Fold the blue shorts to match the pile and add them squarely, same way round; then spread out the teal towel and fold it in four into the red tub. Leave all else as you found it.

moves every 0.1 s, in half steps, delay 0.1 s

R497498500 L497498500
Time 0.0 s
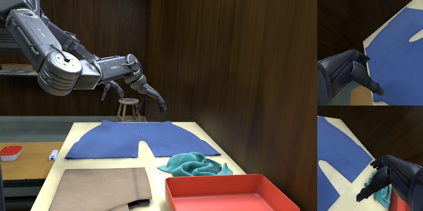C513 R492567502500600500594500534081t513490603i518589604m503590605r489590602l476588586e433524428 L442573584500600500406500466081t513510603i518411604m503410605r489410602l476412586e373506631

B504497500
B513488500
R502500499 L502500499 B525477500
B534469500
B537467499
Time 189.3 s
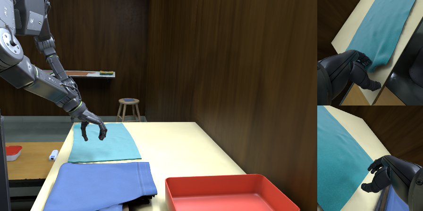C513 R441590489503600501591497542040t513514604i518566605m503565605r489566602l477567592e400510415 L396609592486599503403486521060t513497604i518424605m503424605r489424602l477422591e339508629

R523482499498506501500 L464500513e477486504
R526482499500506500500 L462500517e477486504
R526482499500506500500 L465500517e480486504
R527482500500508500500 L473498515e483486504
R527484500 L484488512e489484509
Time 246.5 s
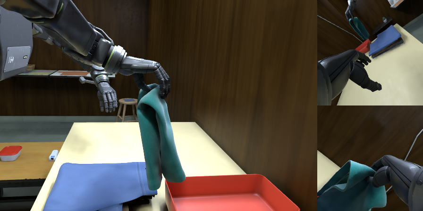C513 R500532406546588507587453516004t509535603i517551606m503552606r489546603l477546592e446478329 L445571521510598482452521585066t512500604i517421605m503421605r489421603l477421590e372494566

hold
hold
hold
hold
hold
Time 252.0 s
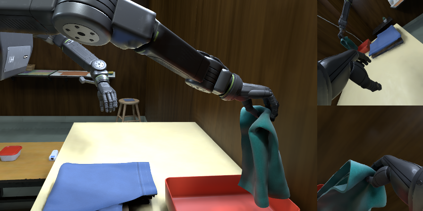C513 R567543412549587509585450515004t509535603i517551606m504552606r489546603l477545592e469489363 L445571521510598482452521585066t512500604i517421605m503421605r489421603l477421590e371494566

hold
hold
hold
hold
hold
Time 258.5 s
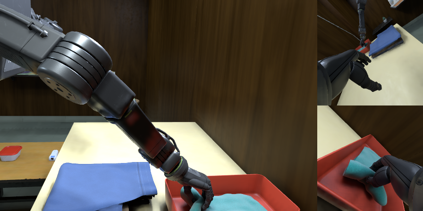C513 R530604409514599502598486517005t510533603i517550606m504551606r490545603l477545592e464513361 L445571521510598482452521585066t512500604i517421605m503421605r489421603l477421590e372494566

R499498498
Rt508535480i499478490r501495497
Rt505522491i499486495m499491497r500498498l500502500
R499496498t503501499i500498499m499499499r500505499l500506500
Rt503494500i500502499m499501499r500507500
R499496498t504494500r500507500l500505499
Rr500505500l500504500
Rt502495500i500503500m500503499r500504500l500506500
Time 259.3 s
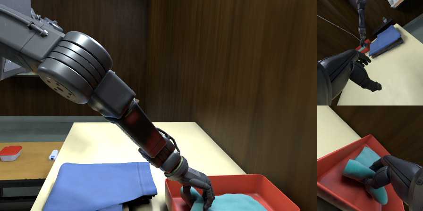C513 R530604409514599502598486517014t512526604i517552605m503552605r489552602l477551592e465513361 L445571521510598482452521585066t512500604i517421605m503421605r489421603l477421590e372494566

R499496498t502496500
Rt501493500i500505500m500505500r500504500l500506500
R499494498t500497500
Rt499496500i500505500m500505500r500505500l500506500
R502494499t499499500m500504500
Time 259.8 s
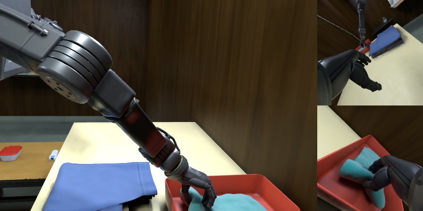C513 R530603409514599502598486517025t514520604i517557605m503557605r489557602l477559592e465512361 L445571521510598482452521585066t512500604i517421605m503421605r489421603l477421590e372494566

Rt499496500i500505500m500505500r500506500l500506500
R502496499r500504500
R502496499t500495500i500505500m500505500r500505500l500505500
R502494499t500496500i500504500
R502494499t500495500i500505500m500505500r500504500l500504500
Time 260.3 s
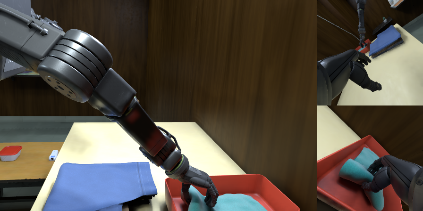C513 R530603409514599502598486517036t513515604i517564605m503564605r489564602l477567592e465512361 L445571521510598482452521585066t512500604i517421605m503421605r489421603l477421590e372494566

R500492500t500496500i500504500m500504500r500504500l500504500
R499490498t500496500i500504500m500504500r500504500
R499486498t500498500
R497480497t500498500i500502500r500502500l500501500
R496472498
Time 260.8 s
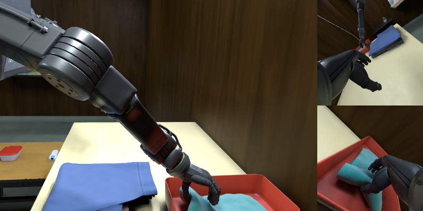C513 R531601409514599502598486517047t513510604i518569605m503569605r489569602l477571592e465511360 L445571521510598482452521585066t512500604i517421605m503421605r489421603l477421590e372494566

R496466498i500501500m500501500r500501500l500501500
R496460498t500499500r500501500l500501500e506470492
R495458497i500501500m500501500r500501500
R495456497
R493454498t500499500i500501500m500501500r500501500l500501500
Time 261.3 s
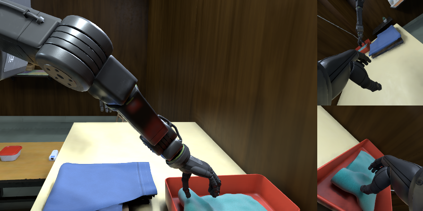C513 R530594409514599502598486517050t513508604i518570605m503570605r489571602l477573592e465505357 L445571521510598482452521585066t512500604i517421605m503421605r489421603l477421590e372494566

R493452498
R492446497t500499500i500501500m500501500
R489444496
R490450498
hold
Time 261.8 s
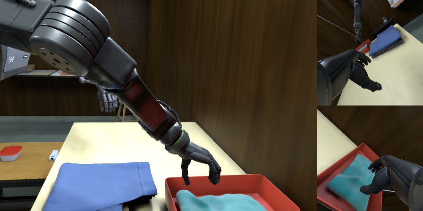C513 R529584408514599502598486517051t513507604i518571605m503571605r489572602l477574592e465498353 L445571521510598482452521585066t512500604i517421605m503421605r489421603l477421590e372494566

hold
R499494498
hold
hold
R490482506500502503500t500497500i500503500m500503500r500504500l500503499 Lt500502500i500499500m500498500r500499500l500498499
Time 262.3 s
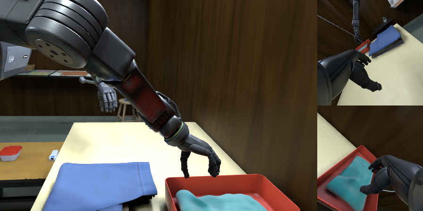C513 R529581408514599502598486517051t513507604i518571605m503571605r489572602l477574592e465497352 L445571521510598482452521585066t512500604i517421605m503421605r489421603l477421590e372494566

R482466513500504506500i500502500r500503500l500502499 Lt500503500i500497500m500497500r500497500l499497499
R476452521498504507500t500494500i500506500m500506500r500506500l500505498
R474448525498504507500t500498500i500502500m500502500r500501500l500501500 Lt501502500i500497500m500497500r500497500l499497499
R473452526499504508500t500494500i500506500m500506500r500506500l500505498 Lt501502500i500498500l500498499
R473456526499504508500t500498500i500502500m500502500r500502500l500501500 Lt500503500i500498500m500497500r500497500l500498499
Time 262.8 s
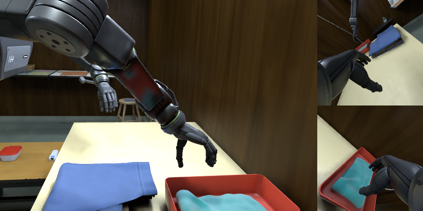C513 R525574412510600501598490515062t512502604i518576605m503576605r489577602l477579590e465492352 L445571521510598482452521585073t513503604i518417605m503418605r489417603l476417589e372494566

R473462526499506508500t500493500i500506500m500507500r500507500l500505498 Lt500503500i500498500l500498499
R471466528499506508500t500498500i500502500m500502500r500502500l500503499 Li500498500m500497500r500497499l500498499
R472468529500508506500t500494500i500506500m500506500r500506500l500506497 Lt500502500i500498500m500497500r500497499l500498499
R471470531500508506500t500498500i500502500m500502500r500502500l500502499e510478523 Lt500502500i500498500m500497500l500498499
R470472529500510506500t500494499i500505499m500506500r500506500l500505498 Lt500502499i500498499m500497500r500497500l500498499
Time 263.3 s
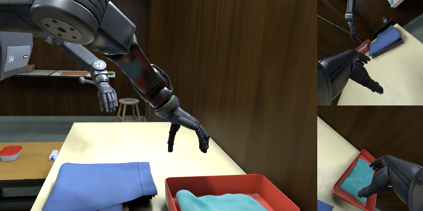C513 R519567418505600500599495510076t512495604i518584605m503583605r489584603l477583589e466488354 L445571521510598482452521585081t512507604i518414605m503414605r489413602l476415587e372494566

R470474529499510508500t500498500i500502500m500503500r500502500l499503499 Lt500503499i500498499l500498499
R468478530499510508500t500495499i500505499m500506500r500505500l499505497 Li500497499m500498500r501497500l500498499
R470482529498508507500
R477488520498506504500 Lm500499500
R486492512l500502499
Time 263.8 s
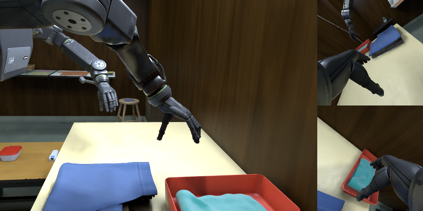C513 R514563424501600499600499504081t512490603i518589604m503590605r489590603l477586587e467484359 L445571521510598482452521585081t512510603i518412605m503411605r490410602l476412586e371494567

R493496504501502502500
R497498500
hold
hold
hold
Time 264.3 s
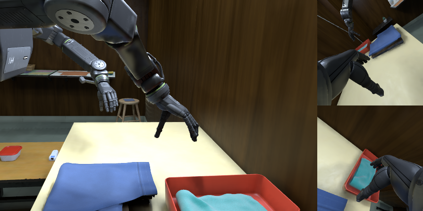C513 R513563425500600500600500503081t512490603i518589604m503590605r489590603l476588586e468484359 L445571521510598482452521585081t512510603i518411604m503411605r490410602l476412586e371494567

hold
hold
hold
hold
hold
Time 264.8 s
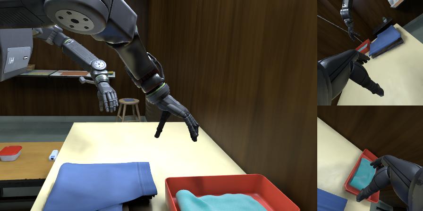C513 R513563425500600500600500503081t512490603i518589604m503590605r489590603l476588586e468484359 L445571521510598482452521585081t512510603i518411604m503411605r490410602l476412586e371494567

done
